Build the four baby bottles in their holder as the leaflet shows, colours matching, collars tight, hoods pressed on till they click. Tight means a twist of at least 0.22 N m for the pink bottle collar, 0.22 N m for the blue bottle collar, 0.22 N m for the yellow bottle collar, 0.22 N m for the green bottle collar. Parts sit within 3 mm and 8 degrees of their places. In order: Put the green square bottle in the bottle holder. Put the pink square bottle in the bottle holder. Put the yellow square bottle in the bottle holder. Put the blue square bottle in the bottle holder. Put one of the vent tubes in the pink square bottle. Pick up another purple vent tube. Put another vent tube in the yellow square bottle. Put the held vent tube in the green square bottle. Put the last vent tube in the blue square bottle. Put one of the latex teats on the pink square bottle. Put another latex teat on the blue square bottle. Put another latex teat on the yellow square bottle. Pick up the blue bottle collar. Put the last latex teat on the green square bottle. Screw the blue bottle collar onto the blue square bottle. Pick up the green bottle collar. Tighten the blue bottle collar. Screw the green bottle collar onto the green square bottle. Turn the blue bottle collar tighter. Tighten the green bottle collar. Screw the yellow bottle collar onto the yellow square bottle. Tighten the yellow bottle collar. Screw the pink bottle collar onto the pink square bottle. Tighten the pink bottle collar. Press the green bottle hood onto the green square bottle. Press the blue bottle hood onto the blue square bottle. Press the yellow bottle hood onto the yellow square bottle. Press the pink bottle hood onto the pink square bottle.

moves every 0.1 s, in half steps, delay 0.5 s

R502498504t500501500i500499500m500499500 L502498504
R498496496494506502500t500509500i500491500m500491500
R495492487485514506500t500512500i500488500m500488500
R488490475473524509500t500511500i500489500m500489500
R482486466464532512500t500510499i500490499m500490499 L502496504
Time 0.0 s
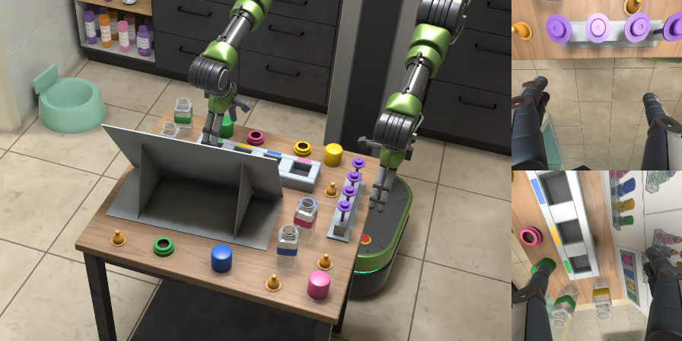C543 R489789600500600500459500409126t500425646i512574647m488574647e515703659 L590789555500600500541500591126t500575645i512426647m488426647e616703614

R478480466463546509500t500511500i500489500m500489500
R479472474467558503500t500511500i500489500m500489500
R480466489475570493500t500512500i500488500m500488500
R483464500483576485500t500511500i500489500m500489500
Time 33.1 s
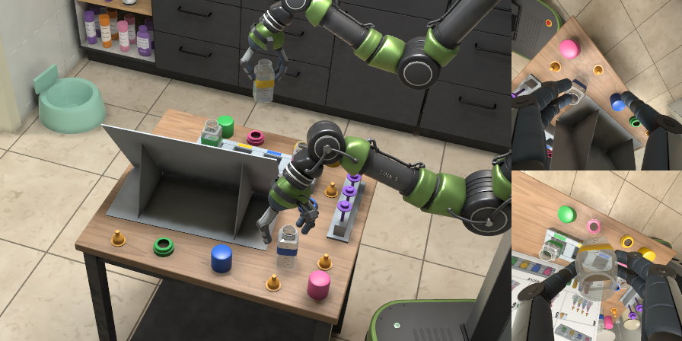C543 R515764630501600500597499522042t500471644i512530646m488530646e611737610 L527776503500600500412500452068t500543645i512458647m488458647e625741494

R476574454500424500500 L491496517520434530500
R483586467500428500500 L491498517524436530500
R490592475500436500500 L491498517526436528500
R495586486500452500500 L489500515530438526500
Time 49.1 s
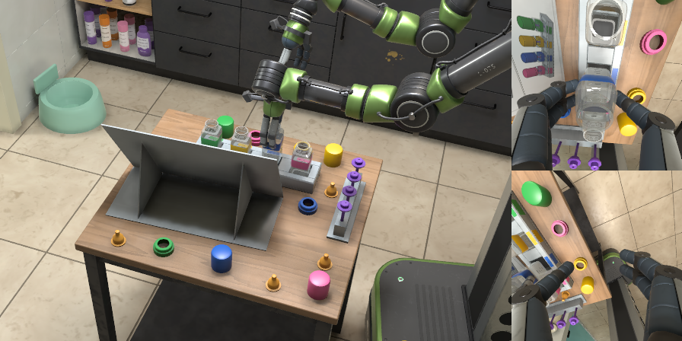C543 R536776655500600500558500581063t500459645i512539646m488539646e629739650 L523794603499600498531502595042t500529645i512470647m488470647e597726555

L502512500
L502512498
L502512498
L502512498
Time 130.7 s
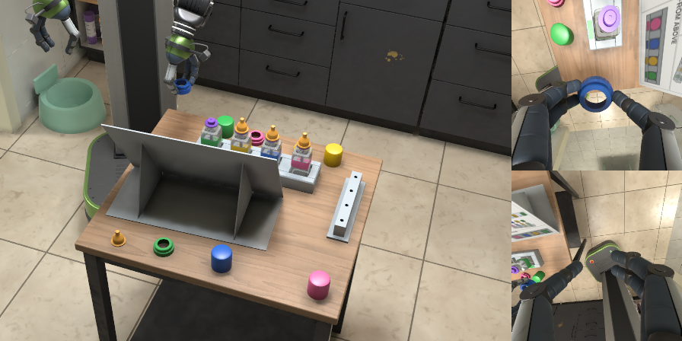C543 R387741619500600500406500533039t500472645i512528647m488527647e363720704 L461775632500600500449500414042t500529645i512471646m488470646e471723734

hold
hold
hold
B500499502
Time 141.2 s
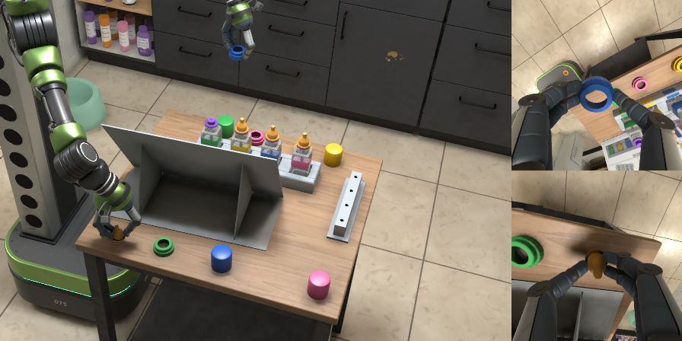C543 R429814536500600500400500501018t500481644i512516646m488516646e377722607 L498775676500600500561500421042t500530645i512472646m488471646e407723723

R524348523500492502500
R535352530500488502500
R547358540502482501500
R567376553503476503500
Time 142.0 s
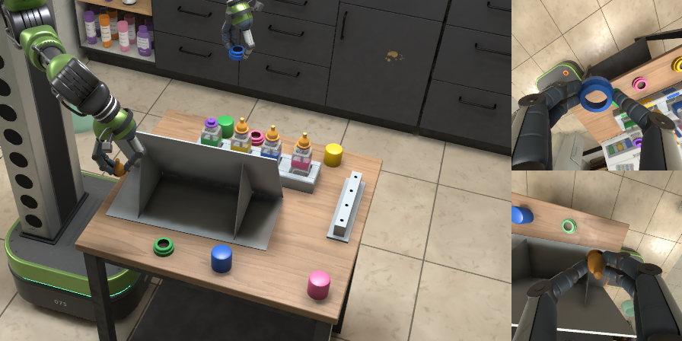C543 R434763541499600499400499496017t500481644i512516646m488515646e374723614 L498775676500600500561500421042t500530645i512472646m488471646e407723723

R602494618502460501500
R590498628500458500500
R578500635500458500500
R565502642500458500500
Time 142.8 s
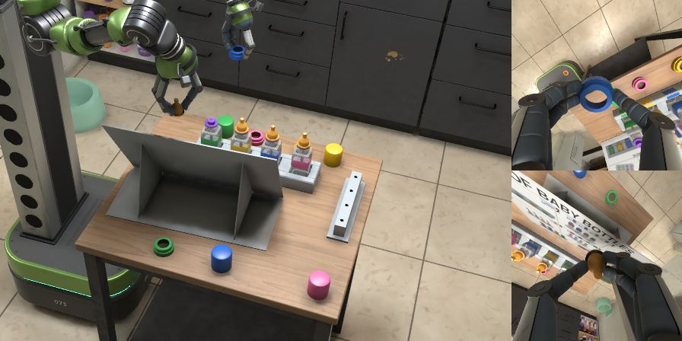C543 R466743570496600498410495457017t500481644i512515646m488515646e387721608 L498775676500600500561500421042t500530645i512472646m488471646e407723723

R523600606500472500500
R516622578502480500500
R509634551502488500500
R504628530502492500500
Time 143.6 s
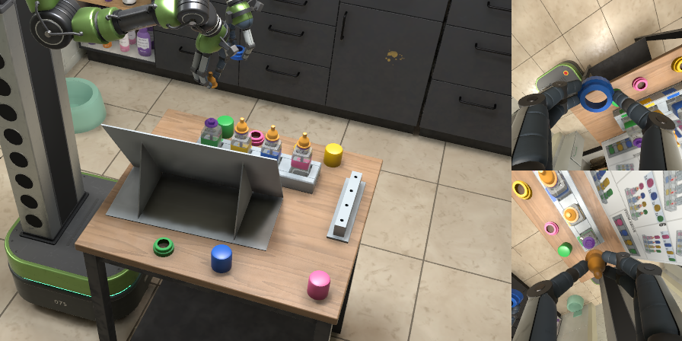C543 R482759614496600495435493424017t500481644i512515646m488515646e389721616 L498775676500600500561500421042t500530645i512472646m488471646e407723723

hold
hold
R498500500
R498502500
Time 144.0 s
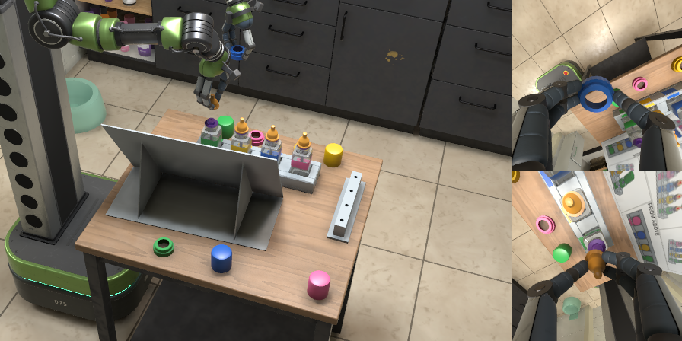C543 R482778618495600495438493422017t500481644i512515646m488515646e388722617 L498775676500600500561500421042t500530645i512472646m488471646e407723723

R496506499
R496510499500500502500
R495512497
R498512499
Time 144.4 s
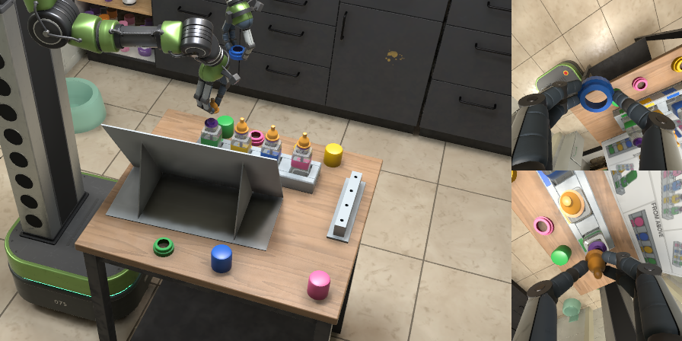C543 R482780618496600495438493422017t500481644i512515646m488515646e388722617 L498775676500600500561500421042t500530645i512472646m488471646e407723723

R498512499502500501500
R496512499
R495514497
R496514499
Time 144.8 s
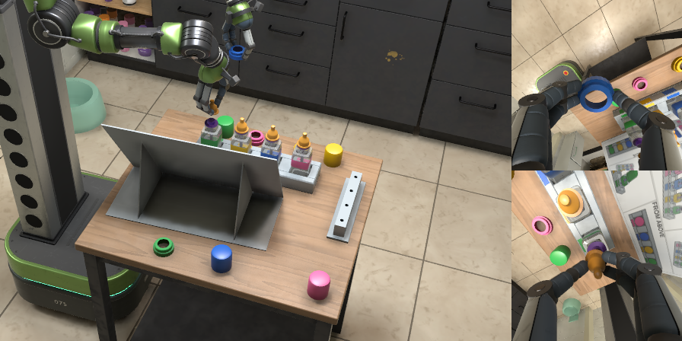C543 R482781617495600495438493422017t500481644i512515646m488515646e388722617 L498775676500600500561500421042t500530645i512472646m488471646e407723723

R498514499
R498512500
R498512500
R498512500
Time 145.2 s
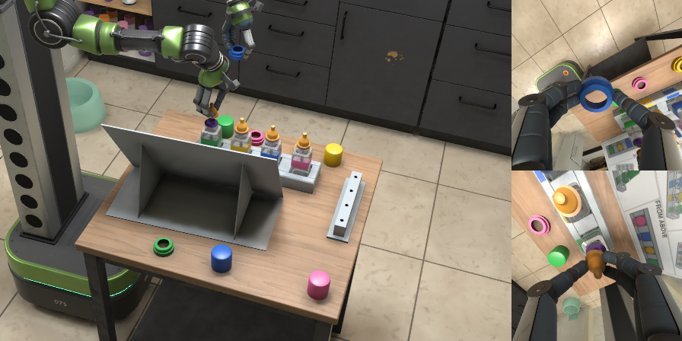C543 R482784617494600496438493422017t500481644i512515646m488515646e388722617 L498775676500600500561500421042t500530645i512472646m488471646e407723723

R498512500
R498514500
R498514500
R496516501t500505499i500493498m500494498
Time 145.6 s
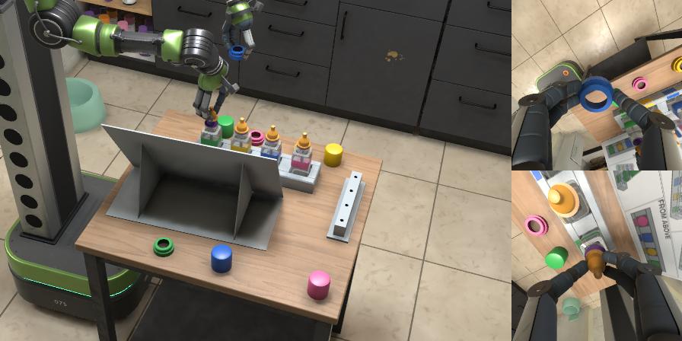C543 R482786617494600496438493422017t500481644i512515646m488515646e388722617 L498775676500600500561500421042t500530645i512472646m488471646e407723723

R496516501
hold
Rt500506499i500494498
hold
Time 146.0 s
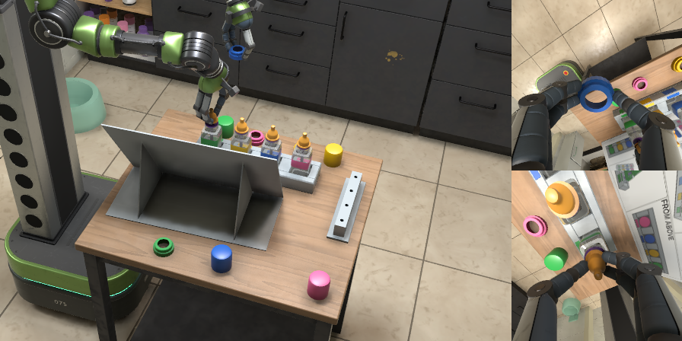C543 R482788617495600496438494422016t500482644i512515646m488515646e389722617 L498775676500600500561500421042t500530645i512472646m488471646e407723723

hold
hold
R498498500
hold
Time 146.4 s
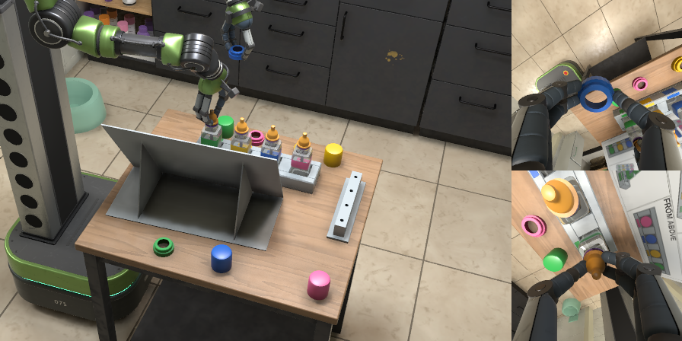C543 R481790617494600496438493422016t500482644i512515646m488514646e389721617 L498775676500600500561500421042t500530645i512472646m488471646e407723723

hold
hold
Li500519494
Rt500506498m500495498
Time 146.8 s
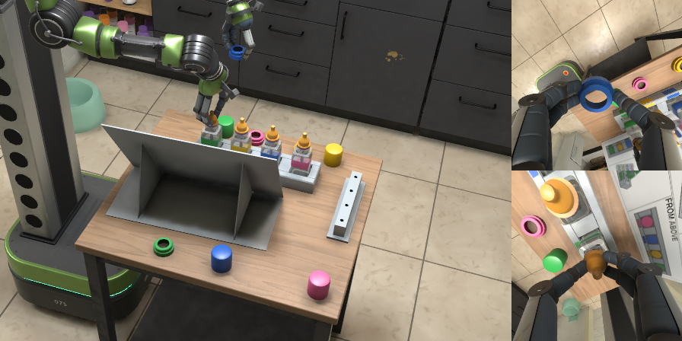C543 R482790617494600496438494422017t500482644i512516646m488515647e389722617 L498775676500600500561500421042t500530645i512472646m488471646e407723723

R496500501t500503499i500497499m500498499
R496500501500502500500t500499500i500501500m500501500
Rt500498500i500502500m500502500
Rt500497500i500502500m500503500
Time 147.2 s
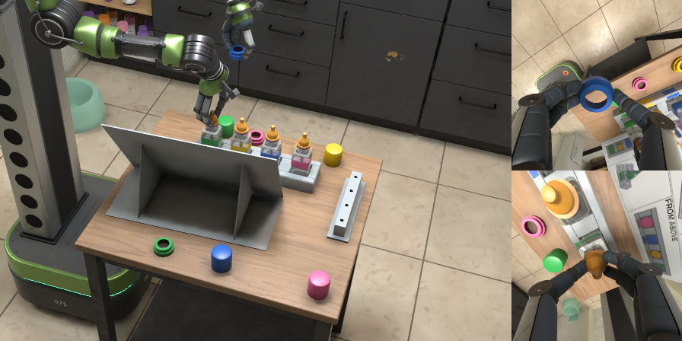C543 R482790617494600496438493422017t500482645i512516647m488515647e389721617 L498775676500600500561500421042t500530645i512472646m488471646e407723723

Rt500496500i500503500m500504500
R498498499500498500500t500490501i500510500m500513500
R498476499t500480501i500518500m500519500
R498444500t500482501i500519500m500520500
R498404499500502500500t500489500
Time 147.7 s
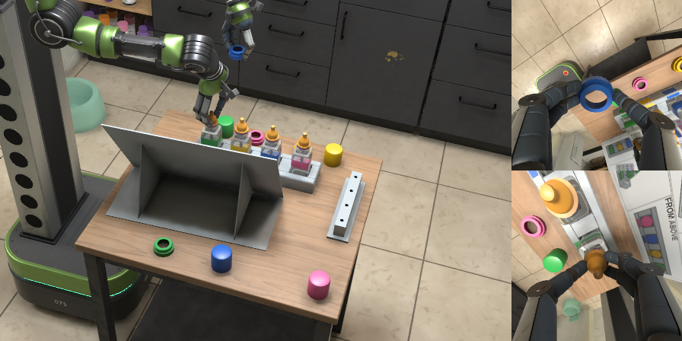C543 R482790617494600496438493422020t500480645i512519647m488516647e389722617 L498775676500600500561500421042t500530645i512472646m488471646e407723723

R495374495
R486356485500506500500i500502500
R476352471500510500500m500501500
R458362449500518500500
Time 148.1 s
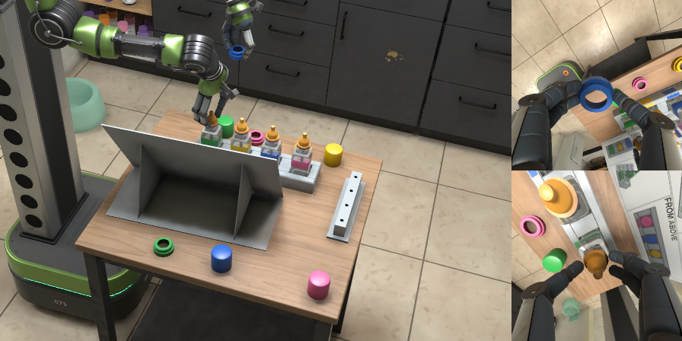C543 R482789617494600496438493422041t500470646i512528647m488527647e389722617 L498775676500600500561500421042t500530645i512472646m488471646e407723723

R442380426500526500500
R424414404500534500500
R414448388502540500500
R412476374500546500500
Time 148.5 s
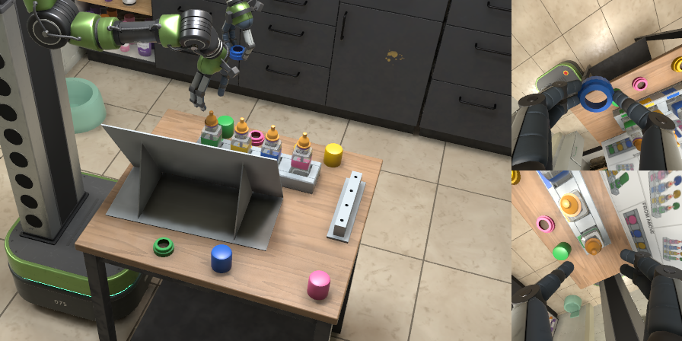C543 R481770616495600496437494423064t500459646i512540647m488540647e388722617 L498775676500600500561500421042t500530645i512472646m488471646e407723723

R418492364500548500500
R432498356500550500500
R447500350500550500500
R467502345498550499500
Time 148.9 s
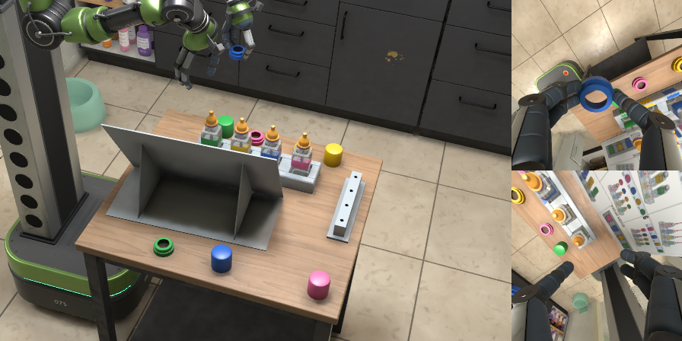C543 R473749605496600497427495432064t500459646i512540647m488540647e384722616 L498775676500600500561500421042t500530645i512472646m488471646e407723723

R483502343498546499500
R496520346498540499500
R504544354498534499500
R508582376498528499500
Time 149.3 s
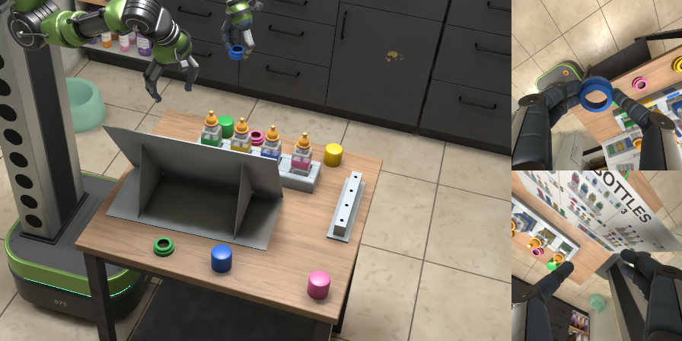C543 R459746582496600500411496454064t500459646i512540647m488540647e377723615 L498775676500600500561500421042t500530645i512472646m488471646e407723723

R506612401498522499500
R503634429497516497500
R502648450495514497500
R501654465495510497500
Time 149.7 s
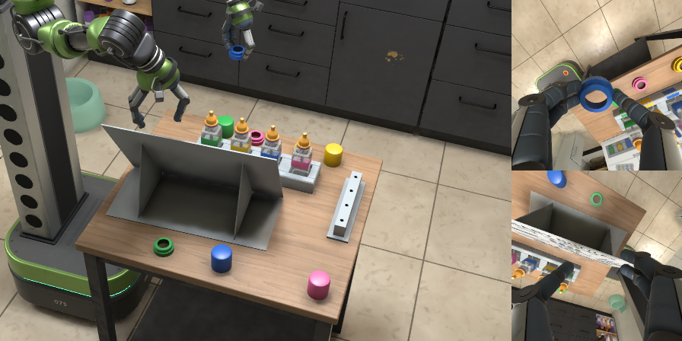C543 R455747556497600501402497480064t500459646i512540647m488540647e382722608 L498775676500600500561500421042t500530645i512472646m488471646e407723723

R500658475497508497500
R498656484497506497500
R498652490
R497630497498504499500
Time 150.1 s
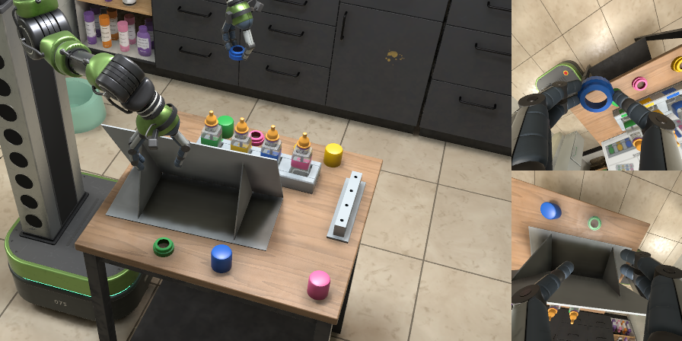C543 R457763537498600502400498494064t500459646i512540647m488540647e386720601 L498775676500600500561500421042t500530645i512472646m488471646e407723723

R496606499
R496568501
R497534503
hold
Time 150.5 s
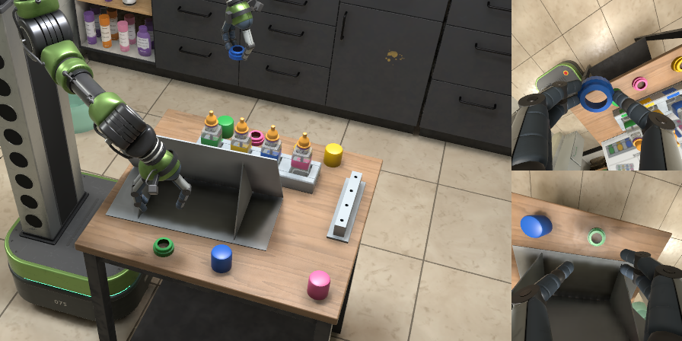C543 R457790532499600501400499500064t500459646i512540647m488540647e388719598 L498775676500600500561500421042t500530645i512472646m488471646e407723723

hold
hold
hold
hold
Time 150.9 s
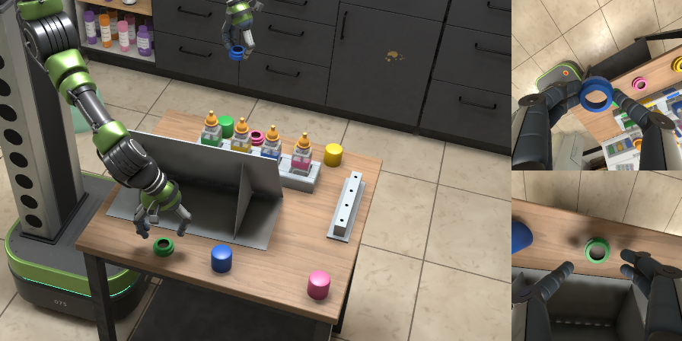C543 R457810531500600501400500501064t500459646i512540647m488540647e392717593 L498775676500600500561500421042t500530645i512472646m488471646e407723723

hold
hold
hold
R498516500
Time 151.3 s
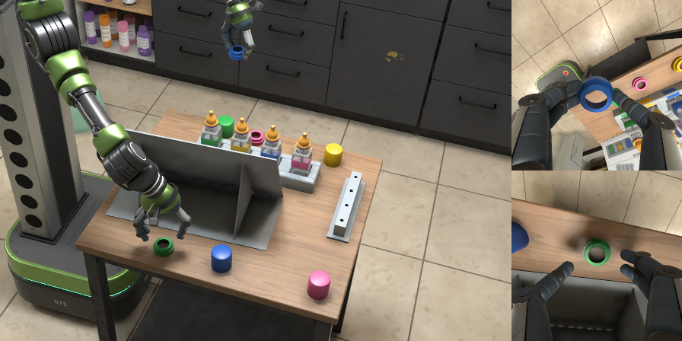C543 R457811531500600500400500501064t500459646i512540647m488540647e392717593 L498775676500600500561500421042t500530645i512472646m488471646e407723723

R500532500
R500542500
R500542502
R499534502
R499524502
R498512500
hold
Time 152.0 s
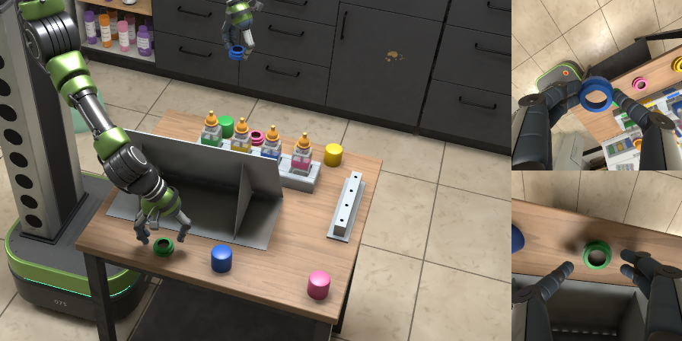C543 R457815531500600500400500501064t500459646i512540647m488540647e393716591 L498775676500600500561500421042t500530645i512472646m488471646e407723723

hold
hold
Rt500504500i500496500m500496500
Rt500505500i500495500m500495500
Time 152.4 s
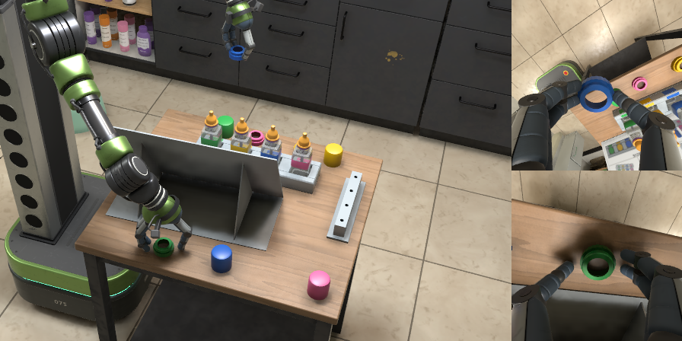C543 R457821531500600500400500501064t500459646i512540647m488540647e397714586 L498775676500600500561500421042t500530645i512472646m488471646e407723723

Rt500505500m500495500
Rt500505500i500495500m500495500
Rt500505500i500495500m500495500
Rt500505500i500495500m500495500
Rt500505500i500494500m500495500
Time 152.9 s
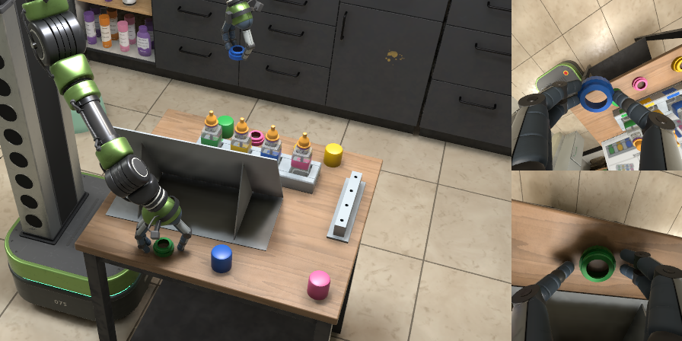C543 R457821531500600500400500501062t500461646i512539647m488539647e397713586 L498775676500600500561500421042t500530645i512472646m488471646e407723723

Rt500505500i500494500m500495500
Rt500501500i500494500m500499500
Rt500506499i500496499m500496499
Rt500515495i500489497m500488497
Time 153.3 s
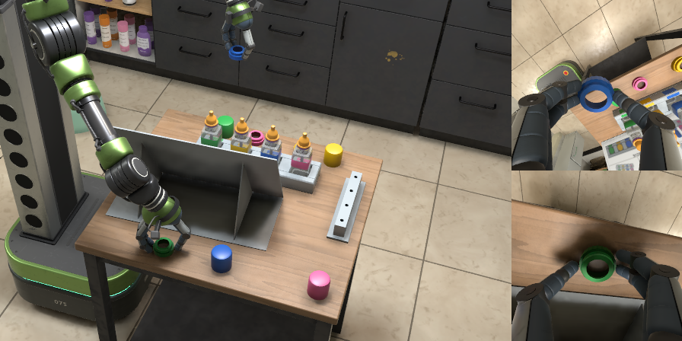C543 R457821531500600500400500501050t500467646i512534647m488533647e397713586 L498775676500600500561500421042t500530645i512472646m488471646e407723723

Rt500525492i500483495m500482495
R499492502t500526490i500481494m500480494
R500466502t500525491i500480494m500479494
R499434502t500524492
R499394504i500479494
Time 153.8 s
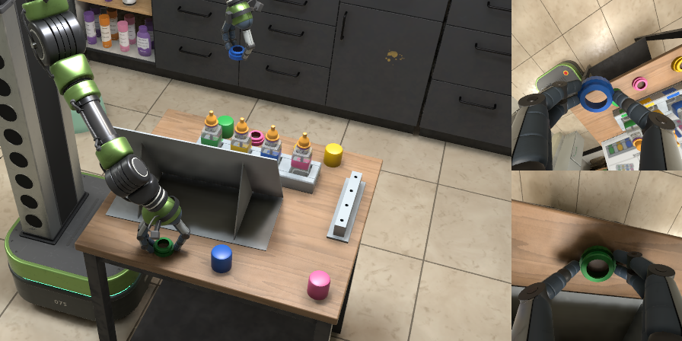C543 R457821531500600500400500501044t500469646i512530647m488531647e397713586 L498775676500600500561500421042t500530645i512472646m488471646e407723723

R498364507
R499346511
R500342515500498500500
R503342518
